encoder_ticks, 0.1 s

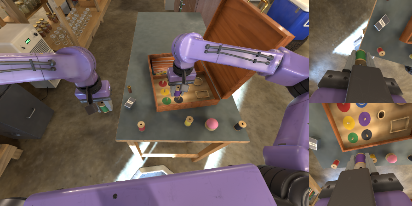R joints 104 48 85 115 -43 -111 103, 440 -144 146, -1 0 -100, 0 -100 0, 30. L joints 147 40 45 125 -33 -80 84, 390 150 163, 0 0 -100, 0 -100 0, 30. Torso joints 681. Base. Camera 119 -8 583, 53 -6 -84, -12 -99 0
3229,2589,3012,3351,1557,789,3215,30,3718,2504,2560,3474,1671,1137,3008,30,681,0,0,2048

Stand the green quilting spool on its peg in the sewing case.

3178,2576,3028,3267,1511,788,3140,26,3718,2504,2560,3474,1671,1137,3008,25,681,0,0,2048
